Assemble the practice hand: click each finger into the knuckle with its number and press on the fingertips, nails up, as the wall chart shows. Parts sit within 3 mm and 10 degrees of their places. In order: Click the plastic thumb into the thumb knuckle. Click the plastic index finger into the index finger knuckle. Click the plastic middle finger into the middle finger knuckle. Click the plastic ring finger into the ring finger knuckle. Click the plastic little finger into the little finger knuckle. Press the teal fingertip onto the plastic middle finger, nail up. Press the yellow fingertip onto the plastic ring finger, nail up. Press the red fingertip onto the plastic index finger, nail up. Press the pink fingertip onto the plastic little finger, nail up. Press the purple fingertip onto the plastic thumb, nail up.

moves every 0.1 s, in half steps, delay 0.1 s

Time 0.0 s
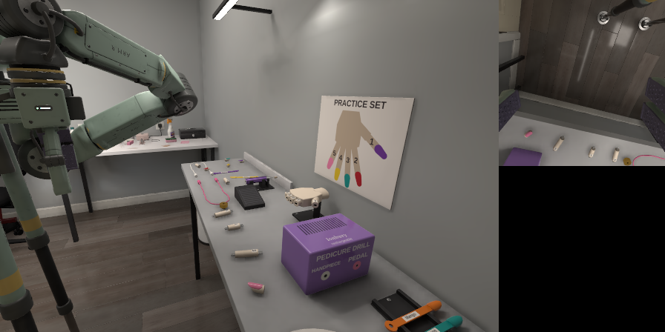C518 R423535338500600500440500580120e449501420

hold
B503502500
B512506500
B525512500
B537517500
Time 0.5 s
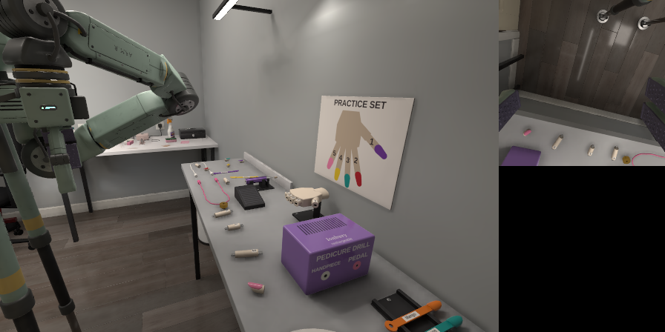C518 R426535345500600500440500580120e451501425

B547522499
B553525499
B556527500
B556528500
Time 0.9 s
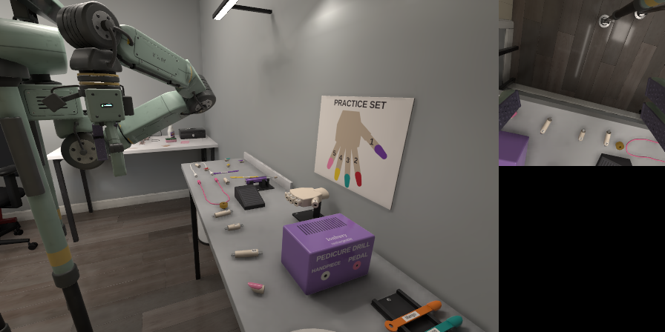C518 R436535364500600500440500580120e463501446

B552526500
B547523499
B539518499
B528513500
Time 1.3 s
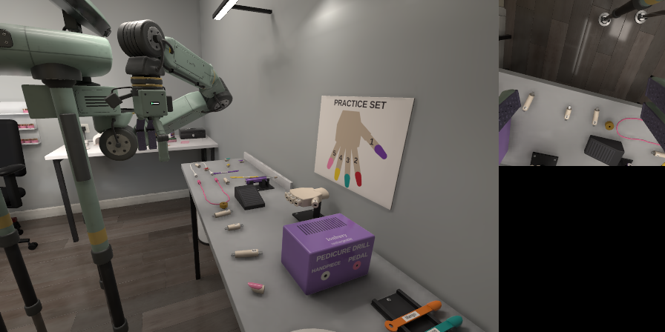C518 R447535385500600500440500580120e473501466

B515507500
hold
hold
hold
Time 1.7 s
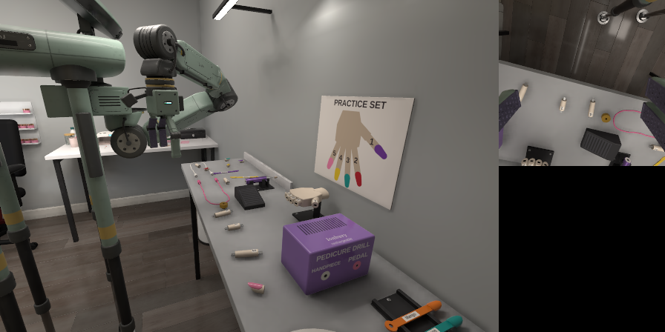C518 R449535388500600500440500580120e475501470

hold
hold
hold
R512514503500502500460
